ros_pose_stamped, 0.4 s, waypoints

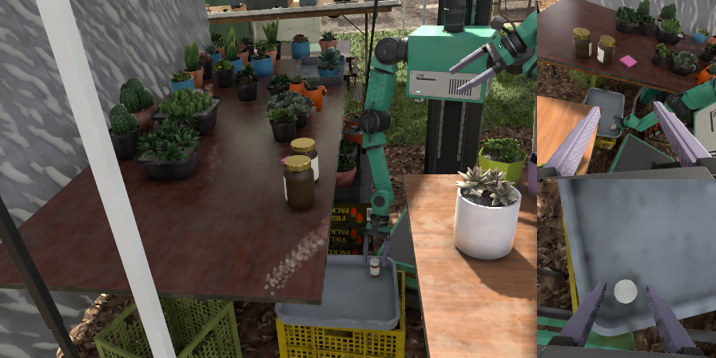R 347 -149 332, 36 2 -93, 6 -100 0, 60. L 333 82 1026, 20 -78 -59, -83 -46 32, 80. Camera 1686 333 1443, -73 -50 -47, -52 85 -10
right_pose: {position: {x: 0.3465, y: -0.1492, z: 0.3320}, orientation: {x: -0.983, y: -0.031, z: -0.183, w: 0.005}}
right_gripper: {position: 0.0600}
left_pose: {position: {x: 0.3328, y: 0.0823, z: 1.0255}, orientation: {x: 0.802, y: -0.390, z: 0.293, w: 0.345}}
left_gripper: {position: 0.0800}

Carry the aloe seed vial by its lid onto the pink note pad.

right_pose: {position: {x: 0.3464, y: -0.1487, z: 0.3322}, orientation: {x: -0.983, y: -0.031, z: -0.183, w: 0.006}}
right_gripper: {position: 0.0200}
left_pose: {position: {x: 0.3328, y: 0.0822, z: 1.0253}, orientation: {x: 0.802, y: -0.390, z: 0.293, w: 0.345}}
